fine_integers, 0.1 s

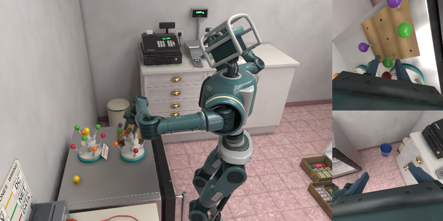R 202 -577 348, 66 -9 -75, 18 -94 27, 110. L 536 54 77, 35 -3 -94, -90 25 -35, 42. Base. Camera 110 1180 943, 16 -84 -53, -98 -20 1
20249,-57655,34827,27374,3939,10081,11000,53560,5363,7694,-17401,22613,-3500,4216,0,0,0

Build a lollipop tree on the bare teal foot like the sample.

20240,-57649,34825,27376,3940,10080,11000,53579,5339,7608,-17410,22580,-3598,4216,-19,5,0
